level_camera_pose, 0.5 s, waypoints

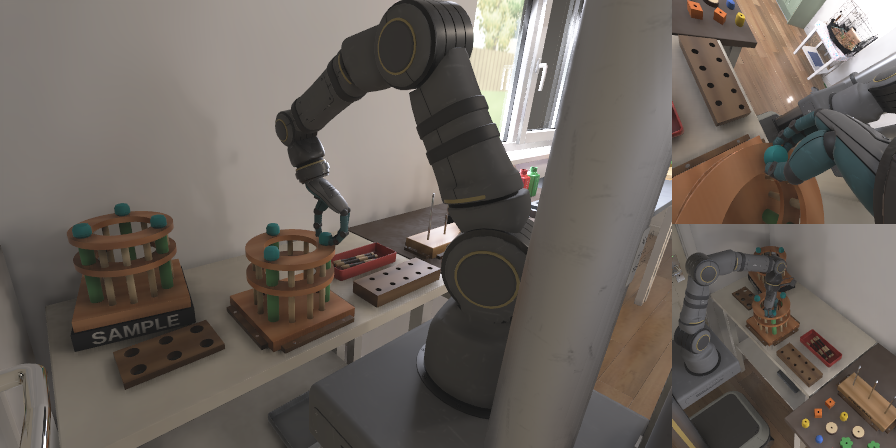R -9 272 680, -18 98 11, 85 21 -49, 20, tips 12 21 104, 20 54 105, 5 55 106. Base. Camera 442, 1 34 94, 100 -3 0
R498568420482598511585521451020t500500500i500500500m500500500 B500500500

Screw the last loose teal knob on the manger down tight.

R498568420484598514575521437005t499513496i500495498m499491496
